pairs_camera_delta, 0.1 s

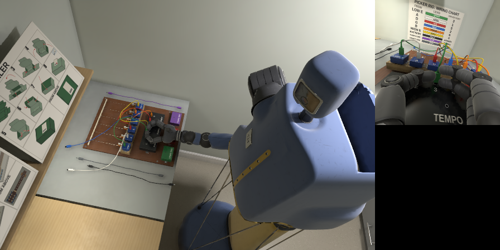R -241 28 1741, -98 -17 12, 21 -89 40, 5, tips 0 -15 158, 15 11 160, -15 13 160. Base. Camera 1557, 12 -54 -83

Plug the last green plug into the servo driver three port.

position x=-1 y=+1 z=+2 rotation rx=-0.7 ry=-0.5 rz=-0.6 grip=-5 thumb thumb_x=+0 thumb_y=+11 thumb_z=-6 index index_x=+0 index_y=-9 index_z=-5 middle middle_x=+0 middle_y=-10 middle_z=-5 | base forward=+0 left=+0 turn_left=+0.0
